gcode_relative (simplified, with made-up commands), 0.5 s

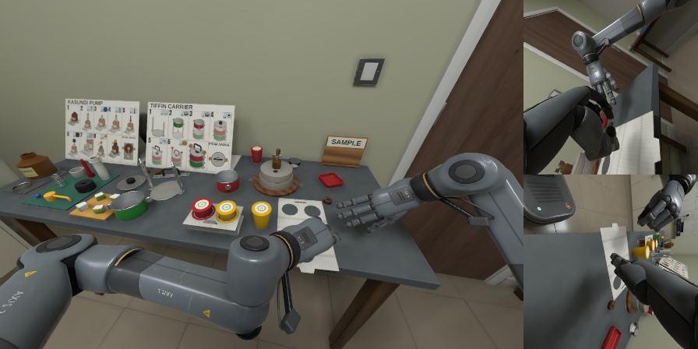R 472 -371 98, 59 -20 -78, -4 96 -28, 27, tips 58 103 74, 33 140 100, 6 153 101, -22 141 101. L 383 -161 93, 49 -28 -83, -23 87 -43, 4, tips 18 -32 108, 25 -61 109, 6 -44 75, -13 -40 67. Base. Camera 138 -8 468, 83 -8 -56, -9 -100 0

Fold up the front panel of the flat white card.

T1 G91 G1 X-8.7 Y19.0 Z-29.1 A8.2 B15.0 C-10.4 S27.0
T1 M100 (index) 0.0 2.1 -2.1
T2 G91 G1 X-20.9 Y5.0 Z-33.7 A12.9 B-5.0 C-10.4 S3.8
